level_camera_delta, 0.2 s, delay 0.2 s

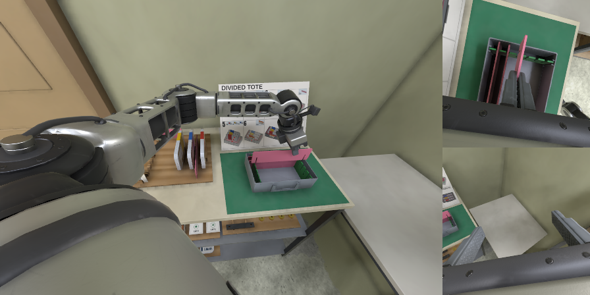R 470 -57 -52, 54 50 68, 84 -39 -38, 110. L 270 380 389, 42 91 3, 8 -1 -100, 2. Base. Head 42 43. Camera 502, 0 68 73, 100 0 0

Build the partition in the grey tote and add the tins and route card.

R500500500 L500520500500500500498 B500500500 E499500
